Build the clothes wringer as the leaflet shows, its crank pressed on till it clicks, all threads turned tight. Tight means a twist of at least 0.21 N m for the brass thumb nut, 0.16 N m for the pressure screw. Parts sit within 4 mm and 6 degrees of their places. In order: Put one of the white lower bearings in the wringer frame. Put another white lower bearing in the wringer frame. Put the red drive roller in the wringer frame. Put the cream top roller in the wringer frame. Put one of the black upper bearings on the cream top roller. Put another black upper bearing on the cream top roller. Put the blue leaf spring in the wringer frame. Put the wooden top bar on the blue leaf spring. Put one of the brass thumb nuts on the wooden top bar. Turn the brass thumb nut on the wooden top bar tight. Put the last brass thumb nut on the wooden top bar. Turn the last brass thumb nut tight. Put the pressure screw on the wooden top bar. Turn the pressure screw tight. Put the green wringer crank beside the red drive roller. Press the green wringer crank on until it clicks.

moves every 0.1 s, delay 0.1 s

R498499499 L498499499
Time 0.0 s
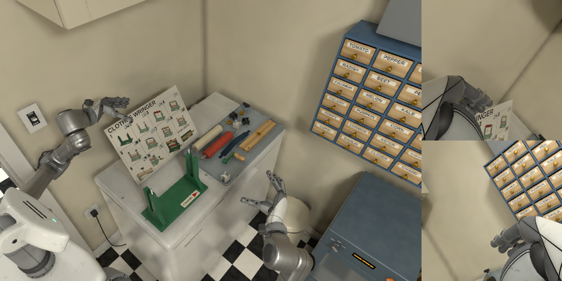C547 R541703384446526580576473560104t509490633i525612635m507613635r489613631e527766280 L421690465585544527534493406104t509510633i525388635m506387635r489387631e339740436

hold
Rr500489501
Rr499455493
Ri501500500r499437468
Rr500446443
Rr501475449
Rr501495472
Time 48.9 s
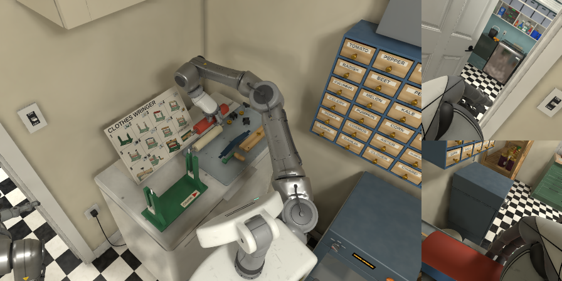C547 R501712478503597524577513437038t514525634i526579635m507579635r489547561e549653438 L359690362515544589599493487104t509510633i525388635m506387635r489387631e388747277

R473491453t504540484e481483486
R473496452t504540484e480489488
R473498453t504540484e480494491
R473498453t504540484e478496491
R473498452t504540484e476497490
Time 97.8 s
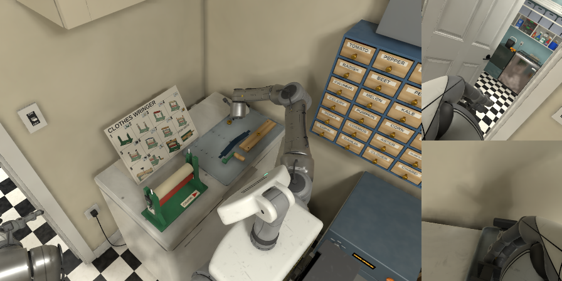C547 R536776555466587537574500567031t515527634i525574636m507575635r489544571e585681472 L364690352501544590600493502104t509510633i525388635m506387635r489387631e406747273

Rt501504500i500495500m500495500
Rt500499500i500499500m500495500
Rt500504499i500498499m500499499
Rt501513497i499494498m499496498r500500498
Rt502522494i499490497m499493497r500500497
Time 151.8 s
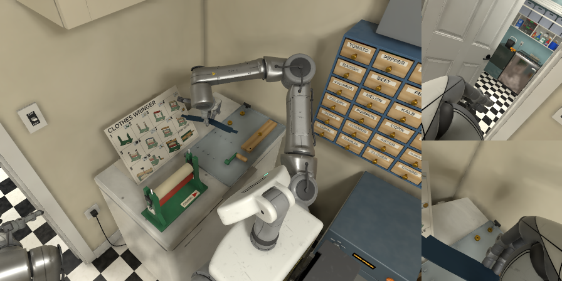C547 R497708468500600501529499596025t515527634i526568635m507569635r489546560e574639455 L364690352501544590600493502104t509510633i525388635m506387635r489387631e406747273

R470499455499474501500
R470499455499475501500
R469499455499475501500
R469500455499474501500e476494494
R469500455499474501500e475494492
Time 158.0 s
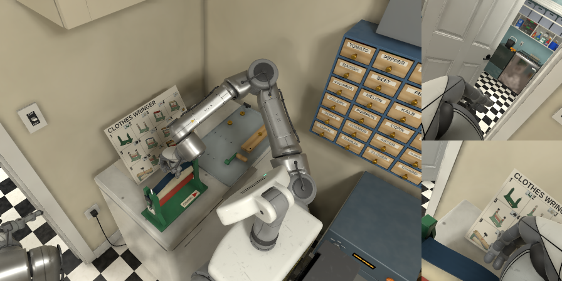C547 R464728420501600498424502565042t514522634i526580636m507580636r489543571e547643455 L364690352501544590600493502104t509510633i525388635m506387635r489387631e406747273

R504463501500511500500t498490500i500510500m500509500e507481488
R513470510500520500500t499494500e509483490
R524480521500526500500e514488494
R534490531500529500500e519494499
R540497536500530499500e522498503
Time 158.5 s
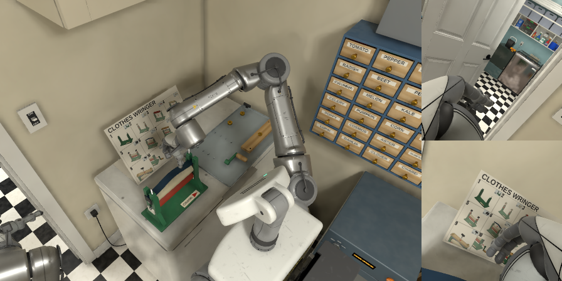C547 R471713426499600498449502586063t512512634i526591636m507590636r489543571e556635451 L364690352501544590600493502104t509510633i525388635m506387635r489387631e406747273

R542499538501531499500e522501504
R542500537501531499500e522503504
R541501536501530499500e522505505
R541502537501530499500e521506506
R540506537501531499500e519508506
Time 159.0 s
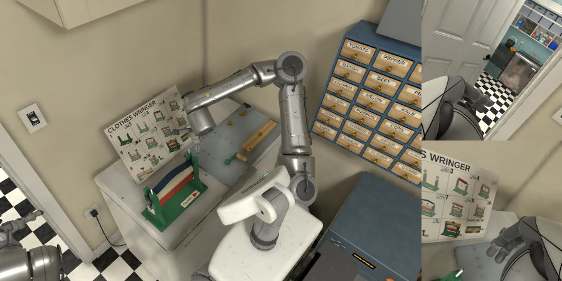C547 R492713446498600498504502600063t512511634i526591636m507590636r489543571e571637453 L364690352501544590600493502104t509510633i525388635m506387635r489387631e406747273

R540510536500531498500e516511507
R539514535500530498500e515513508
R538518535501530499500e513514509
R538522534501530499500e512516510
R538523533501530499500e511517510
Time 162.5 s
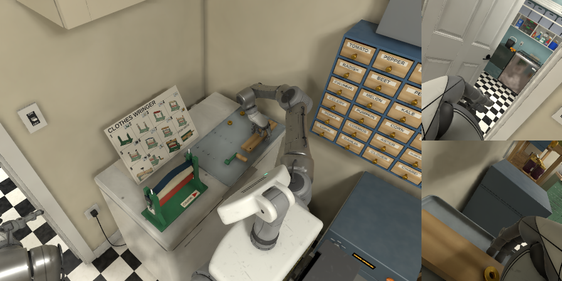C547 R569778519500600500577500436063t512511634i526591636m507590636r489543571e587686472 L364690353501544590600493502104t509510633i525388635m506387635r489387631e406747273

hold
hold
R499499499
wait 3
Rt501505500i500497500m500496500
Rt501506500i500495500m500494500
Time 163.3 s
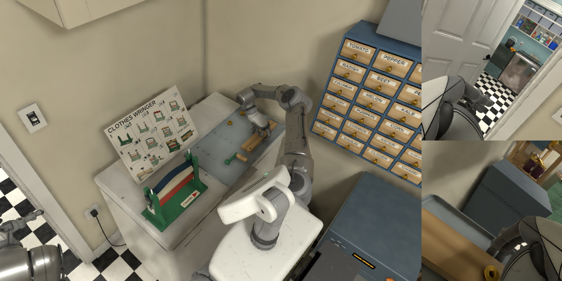C547 R568778519500600500577500436062t512512634i526590636m507590636r489543571e587686472 L364689353501544590600493502104t509510633i525388635m506387635r489387631e406747273

R500498499t501506500
Rt501504500i500495500m500498500
Rt500499500i500495500m500500499
Rt500504500i500498500m500496499
Rt501517498i499493499m499490498r500501498
Rt503530494i499488498m499486497r500500497
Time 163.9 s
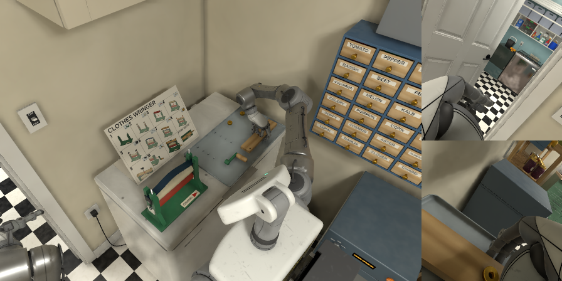C547 R568778519500600500577500436052t513516634i526585636m507585635r489543571e587686472 L364689353501544590600493502104t509510633i525388635m506387635r489387631e406747273

Rt503533492i499485498m499485496r500500497
Rt503533491i499484497m500483495r500500497
Rt503533491r500500497
Rt503532492i498483497r500500497
Rt503532492r500500497
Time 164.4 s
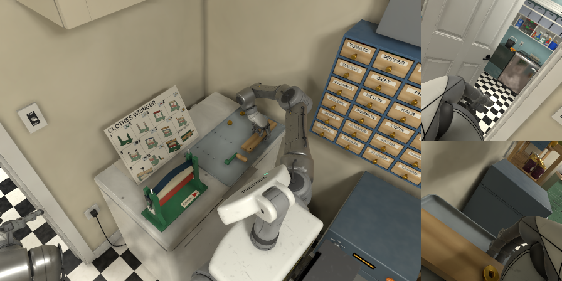C547 R568778519500600500577500436050t513518634i526584635m508584635r489544566e587686472 L364689353501544590600493502104t509510633i525388635m506387635r489387631e406747273

R500492498t503532491r500501497
R500480498t503532491i498484497r500501497
R495469493500494500500t503532491r500501497
R485462484500485500500t503532491r500501498
R477460476500478500500t503532492r500501498
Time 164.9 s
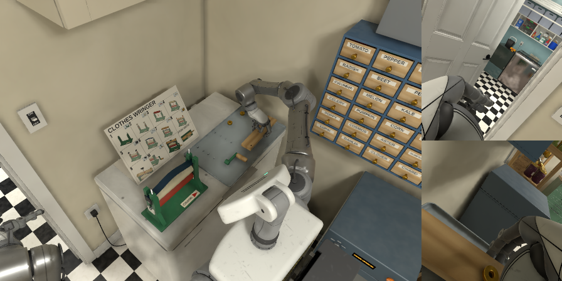C547 R565767516499600501583501444050t513518634i526584635m507584635r489545561e591678470 L364689353501544590600493502104t509510633i525388635m506387635r489387631e406747273

R472461471500474499500t502532492r500502499
R469462470500471499500t502532492
R469463470500471499500t502532492e497475492
R470463470499471499500t502532492e495476492
R470463469499471499500t502532492e495479493
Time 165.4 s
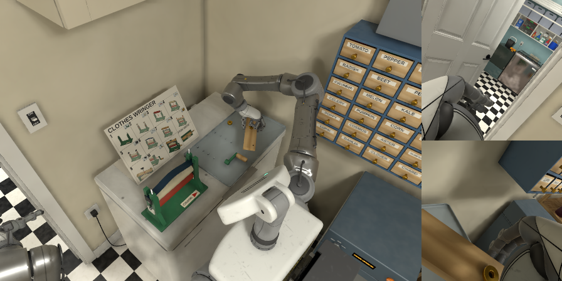C547 R549747500500600501600500495050t513518634i526584635m507584635r489547560e593663465 L364690353501544590600493502104t509510633i525388635m506387635r489387631e406747273

R470463469499471500500t502532492e495480493
R470463470499471500500t502532492
R471464470499472500500t502532492
R470463470499472500500t502532492
R470464471500472500500t502532492
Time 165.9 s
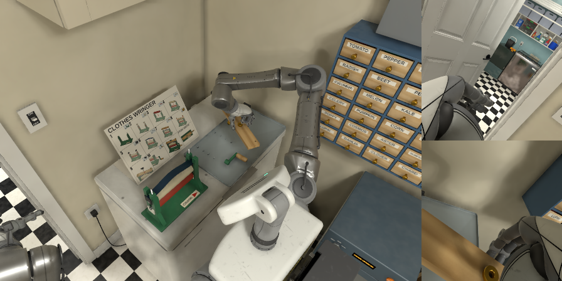C547 R532727484500600501588500548050t513518634i526584635m507584635r489547560e591653461 L364690352501544590600493502104t509510633i525388635m506387635r489387631e406747273

R470464470500471500500t502532492
R469468468499471500500t502532492e488480491
R467473467499470500500t502532492
R465482465500471500500t502532492
R463491463500471500500t502532492
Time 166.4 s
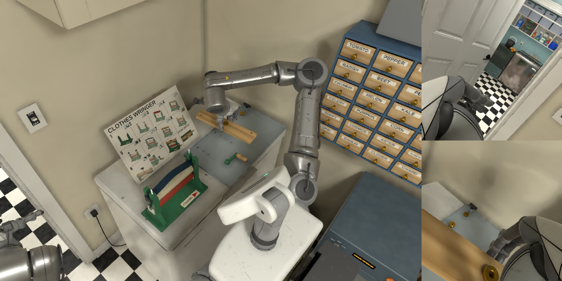C547 R514712466500600501548499588050t513518634i526584635m507584635r489547560e585643456 L364690352501544590600493503104t509510633i525388635m506387635r489387631e406747273

R462496462499471500500t502532492i499484497e474489496
R462498462499471501500t502532492e474489495
R461499461499471501500t502532492e473491496
R462499462499471501500t502532492e472494497
R462500462499471501500t502532492e472496497
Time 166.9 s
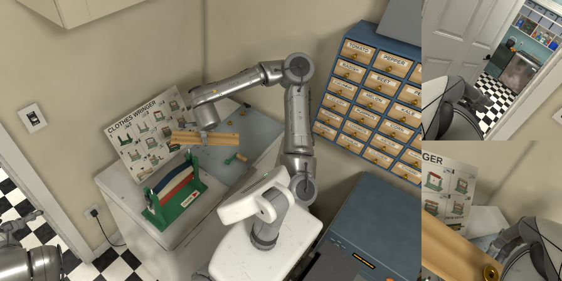C547 R492711445501600501494499600050t513518634i526584635m508584635r489547560e570638454 L364690352501544590600493503104t509510633i525388635m506387635r489387631e406747273

R462500462499472501500t502532492e472497496
R461499462498472501500t502532492e472499496
R461499463498471501500t502532492e473501497
R464501465499472501500t502532492e475504499
R470505471499474502500t502532492e479508501
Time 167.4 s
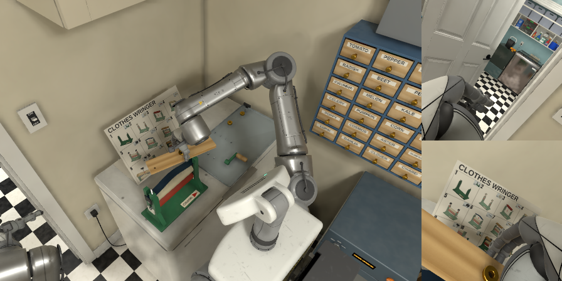C547 R471711424502600501443500582050t513518634i526584635m508584635r489547560e554636451 L364690352501544590600493503104t509510633i525388635m506387635r489387631e406747273

R479509480498479502500t502532492
R490513490498485501500t502532492
R498512497499490501500t502532492
R501506500t502532492
Rt502532492
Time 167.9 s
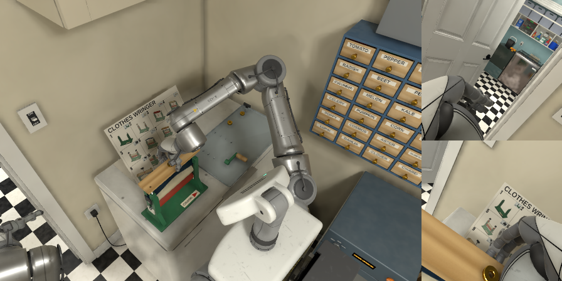C547 R465717418501600500424500565050t513518634i526584635m508584635r489547560e550640453 L364690352501544590600493502104t509510633i525388635m506387635r489387631e406747273

Rt502532492
Rt502532492
Rt502532492
Rt502532492
R503499501t502532492
R503499501t502532492
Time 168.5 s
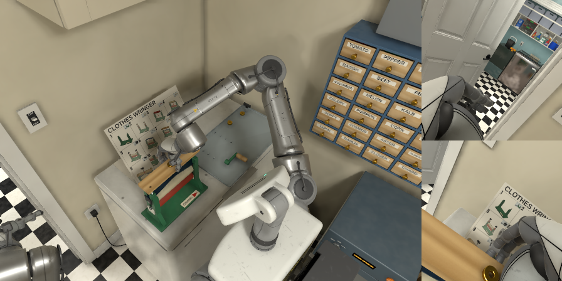C547 R465717418501600500424500565050t513518634i526584635m508584635r489547560e550641453 L364690352501544590600493502104t509510633i525388635m506387635r489387631e406747273

R502499501t502532492
Rt502532492
Rt502532492
Rt503532492
R501500501500501501500t503532492
R501501503t503532492
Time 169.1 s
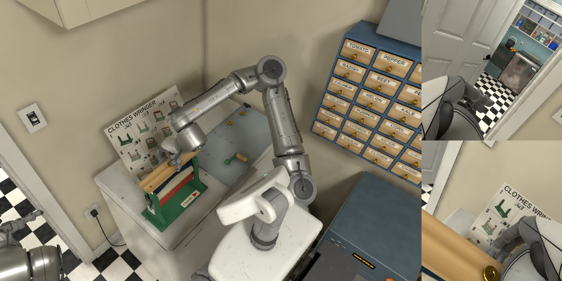C547 R465717419500600500425500566050t513518634i526584635m508584635r489547560e551641453 L364690352501544590600493502104t509510633i525388635m506387635r489387631e406747273

R501502503t503532492
R501503502500501500500t503532492
R501504500t503532492
R501504500t503532492
R502503500t503532492
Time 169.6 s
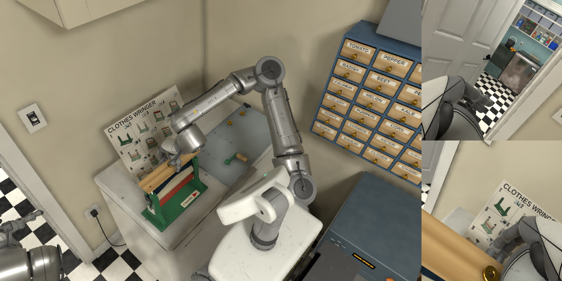C547 R464720420500600500425500567050t513518634i526584635m508584635r489547560e550642454 L364690352501544590600493502104t509510633i525388635m506387635r489387631e406747273

R502503500t503532492
R502504500t503532492i498484497
R502504500t503532492
R502504499t503532492
R502504499t503532492
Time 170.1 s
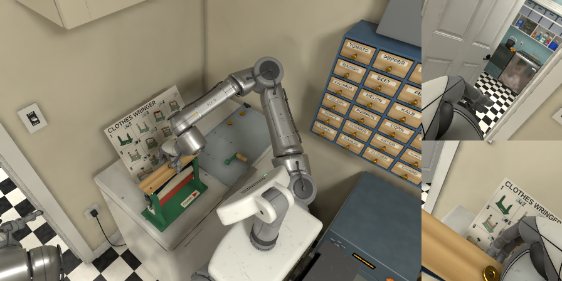C547 R465722420500600500425500566050t513518634i526584635m508584635r489547560e549643454 L364690352501544590600493502104t509510633i525388635m506387635r489387631e406747273

R502503500t503532492
R501503500t503532492
R501504500t503532492
R502504500t503532492
R502503500t503532492
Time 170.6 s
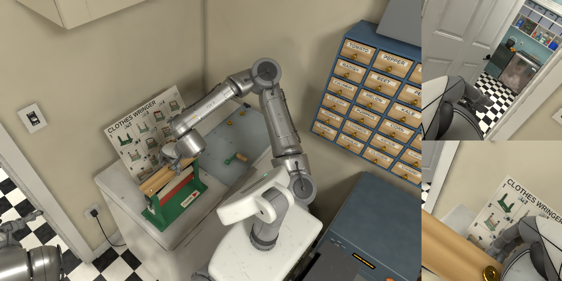C547 R465725420500600500425500566050t513518634i526584635m508584635r489547560e547644455 L364690352501544590600493502104t509510633i525388635m506387635r489387631e406747273

R502503500t503532492
Rt503532492
Rt503532492
Rt503532492
Rt503532492
R501499500t502525495i498488498m499487497
Rt501508499i499496500m500495499
Rt500499500i500501500m500501500
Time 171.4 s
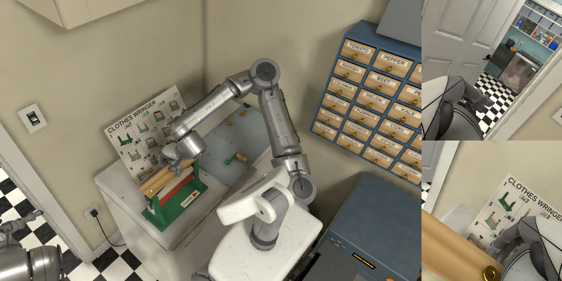C547 R464726420500600500425500566051t513517634i526584635m507584635r489547560e547645455 L364690352501544590600493502104t509510633i525388635m506387635r489387631e406747273

R502499500
Ri500501500m500501500
Rt500500499i500501500m500501500
Rt500498500i500503500m500503500
Rt499493500i500507500m500507500r500499503
Ri500506500r500497506
Rt499497500i500502500m499503500r500497507
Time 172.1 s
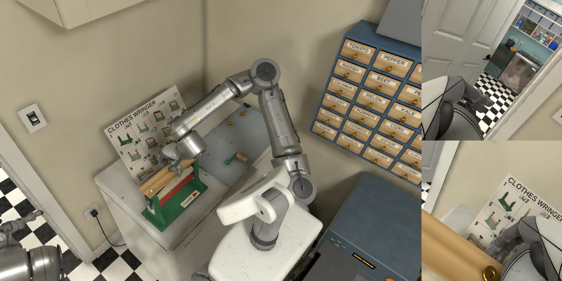C547 R465726420500600500425500566063t512512634i526591636m508591635r489546562e547645455 L364690352501544590600493502104t509510633i525388635m506387635r489387631e406747273

Rm499499500r500498507
Rt500501500
Rt500501500r500500503
hold
Rr500500501
R502497500t500498500i500502500m500502500
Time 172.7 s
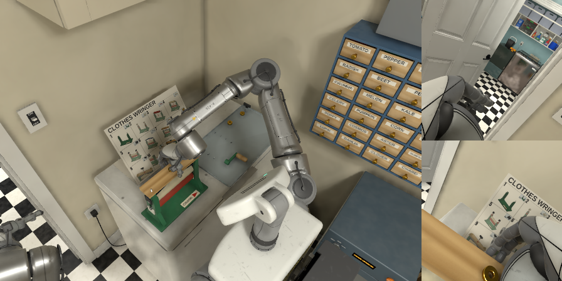C547 R465726420500600500425500566065t512510634i526591636m507591635r489544571e547645455 L364690352501544590600493502104t509510633i525388635m506387635r489387631e406747273

R502488500
R502477500m500502500e508490495
R504470503500502500500
R507470509500504500500
R515481525500507500500
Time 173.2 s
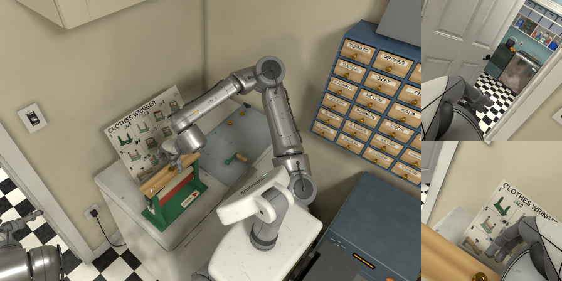C547 R465716421500600500427500568068t512509634i526593636m507593635r489543571e553640453 L364690352501544590600493502104t509510633i525388635m506387635r489387631e406747273

R523493541500509500500
R528499549500510500500e539510511
R529500549501510500500e538509508
R528499547501510500500e535510507
R527499547500511500500e533512506
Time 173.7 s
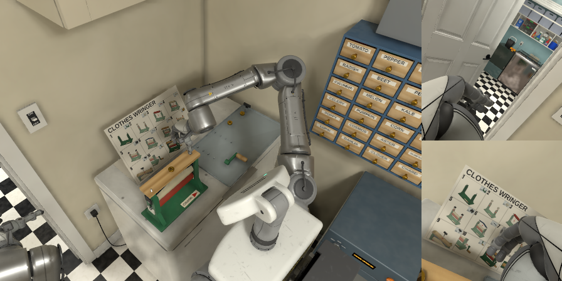C547 R478713444500600500439500580068t512509634i526593636m507593635r489543571e574645459 L364690353501544590600493502104t509510633i525388635m506387635r489387631e406747273

R527502547500511500500e531513505
R527506548501511500500e527513504
R526510547501510500500e522513503
R526515546501510500500
R525519544501511500500
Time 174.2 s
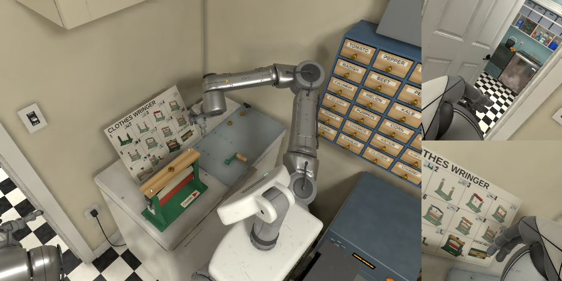C547 R492716470499600500457500590068t512509634i526593636m507593635r489543571e590652461 L364690352501544590600493502104t509510633i525388635m506387635r489387631e406747273

R524522542500511500500
R523525541500510500500
R524526542501510500500
R524525541501511500500e505510503
R523525541501511500500e502508503
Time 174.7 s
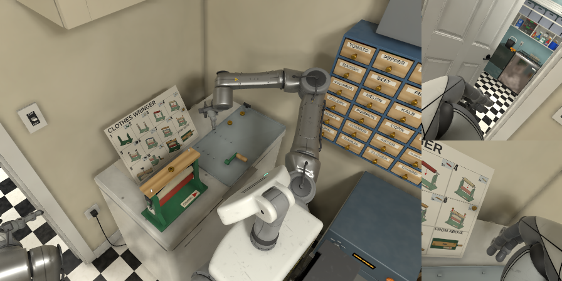C547 R504730494500600500475500597068t512509634i526593636m507593635r489543571e597660463 L364690352501544590600493502104t509510633i525388635m506387635r489387631e406747273

R522526541501510500500
R523526542501510500500
R523526542501510501500
R523526541501510501500
R523526541501511500500
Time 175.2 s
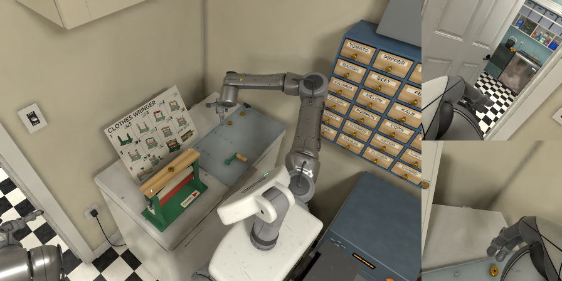C547 R517745518500600500495500600068t512509634i526593636m507593635r489543571e597667465 L364690352501544590600493502104t509510633i525388635m506387635r489387631e406747273

R522525541501511500500
R521524539501510500500e486512508
R519522536502509500500
R515516527502507501500
R509510517501504501500
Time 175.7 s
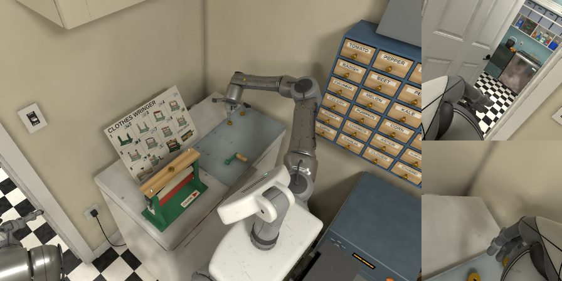C547 R528758539500600500514500599068t512509634i526593636m507593635r489543571e592674469 L364690353501544590600493503104t509510633i525388635m506387635r489387631e406747273

R504504508501502500500
hold
hold
hold
hold
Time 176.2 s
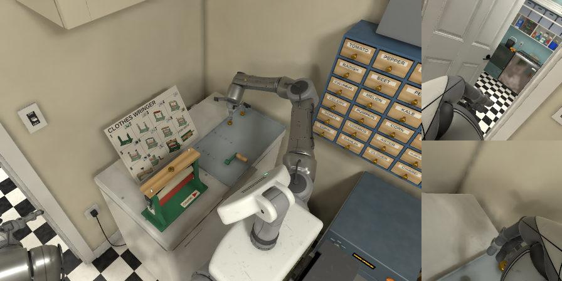C547 R530760543500600500516500599068t512509634i526593636m507593635r489543571e591675469 L364690352501544590600493502104t509510633i525388635m506387635r489387631e406747273

hold
R500499498
R499498497
hold
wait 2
R501503499t501504500i500497500m500497500
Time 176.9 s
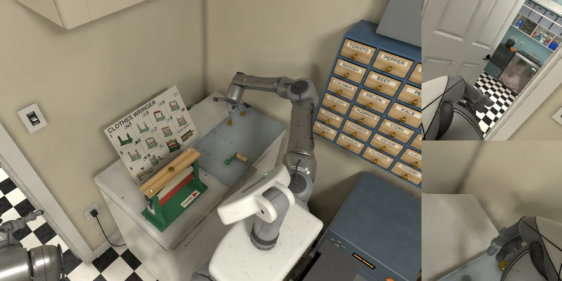C547 R530760542500600501516499599068t512509634i526593636m507593635r489543571e591675469 L364690352501544590600493502104t509510633i525388635m506387635r489387631e406747273

R501507499t501507500i500494500m500493500
R500509499t502510500i500491500m500490500
R500508499t502511500i500490500m500489500
R501508499t502510500i500489500m500489500
R501508499t500504500i499497500m500497500
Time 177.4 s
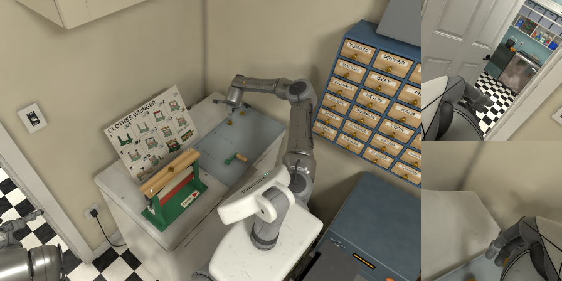C547 R530765542500600500516500599046t514520634i526583636m507582635r489543571e590676470 L364690353501544590600493502104t509510633i525388635m506387635r489387631e406747273

R501508499t501518496i499490498m500491497r500500498
R501508499t500499500i500497500m500498500r500500501
R501508499t500499501i500498500r500500501
R500508499t500507499i500496499m500496499r500500499
R500508499t500499501i500501500m500501500r500500501
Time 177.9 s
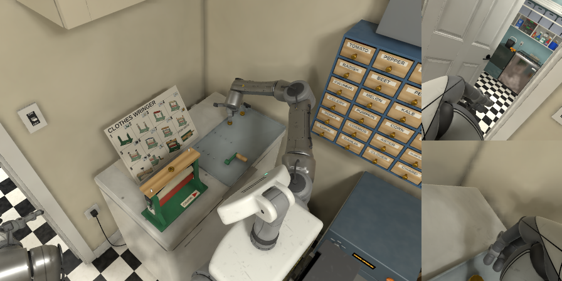C547 R530770542500600501516500599034t514526634i525575635m507576635r489543571e589679471 L364690352501544590600493502104t509510633i525388635m506387635r489387631e406747273

R500508499r500500501
R501510499r500500501
R501511499
R501511499500500500500
R500510499
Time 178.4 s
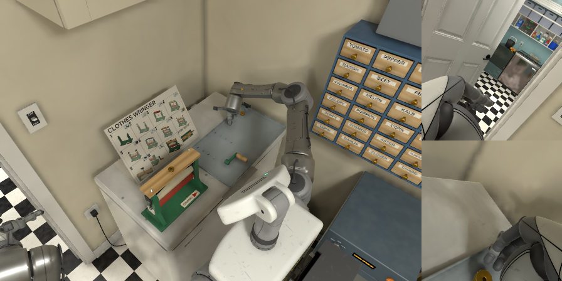C547 R530776542500600500516500599034t514526634i526576635m507576635r489543572e587682472 L364690352501544590600493502104t509510633i525388635m506387635r489387631e406747273

R500506499
hold
hold
Rt501503500i500499500m500499500
Rt501507500i500496500m500496500
hold
